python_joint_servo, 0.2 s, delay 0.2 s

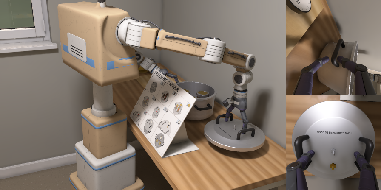R joints 79 51 -101 54 -69 5 19, 414 -517 107, 0 0 -100, 24 97 0, 109, tips 0 -60 147, 0 65 149. L joints 57 18 -101 58 0 10 -115, 525 14 92, 42 -75 -50, 25 -44 86, 21, tips 0 18 146, 0 -19 147. Torso joints 656. Base. Camera -668 -1266 801, 54 74 -40, 81 -59 1
right.servo_j([1.373, 0.889, -1.771, 0.951, -1.206, 0.094, 0.331])
right.gripper.move(0.109)
right.move_thumb(0.000, -0.060, 0.147)
right.move_index(0.000, 0.065, 0.149)
left.servo_j([0.991, 0.307, -1.761, 1.007, -0.008, 0.181, -2.013])
left.gripper.move(0.021)
left.move_thumb(0.000, 0.018, 0.146)
left.move_index(0.000, -0.019, 0.147)
torso.move(0.656)
base.move(0.000, 0.000, 0.000)

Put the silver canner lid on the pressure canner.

right.servo_j([1.631, 0.906, -1.912, 1.226, -1.295, 0.132, 0.408])
right.gripper.move(0.126)
right.move_thumb(0.000, -0.085, 0.138)
right.move_index(0.000, 0.101, 0.129)
left.servo_j([0.993, 0.307, -1.766, 1.007, -0.005, 0.181, -2.009])
left.gripper.move(0.009)
left.move_thumb(0.000, 0.015, 0.146)
left.move_index(0.000, -0.011, 0.147)
